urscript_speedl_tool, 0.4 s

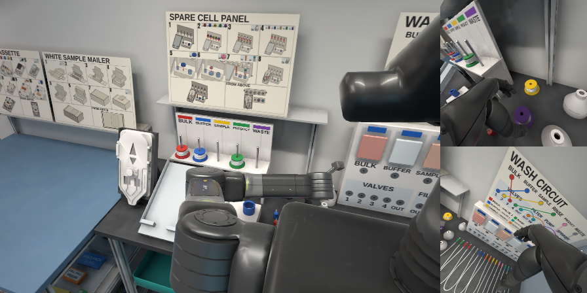R 549 223 509, 0 100 0, 32 1 95, 96, tips 15 -12 123, 21 106 124, 4 106 125, -13 107 122, -28 104 102. L 247 663 723, 23 94 27, 58 9 -81, 72, tips 15 -3 125, 24 -90 126, 6 -90 125, -10 -41 66, -21 -39 60. Base. Camera 1567, -1 53 85, 100 2 0

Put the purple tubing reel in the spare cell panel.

speedl(in_tool([0.001, -0.001, -0.001, 0.00, 0.00, 0.00]), a=5) # right
rq_move(0) # right
set_thumb([0.000, 0.000, 0.000]) # right
set_index([0.000, 0.000, 0.000]) # right
set_middle([0.000, 0.000, 0.000]) # right
set_ring([0.000, 0.000, 0.000]) # right
set_little([0.000, 0.000, 0.000]) # right
speedl(in_tool([0.001, 0.001, 0.017, 0.00, 0.00, 0.00]), a=5) # left
rq_move(63) # left
set_thumb([0.000, 0.000, 0.000]) # left
set_index([0.000, 0.000, 0.000]) # left
set_middle([0.000, 0.000, 0.000]) # left
set_ring([0.000, 0.000, 0.000]) # left
set_little([0.000, 0.000, 0.000]) # left
set_base([0.000, 0.000, 0.000])
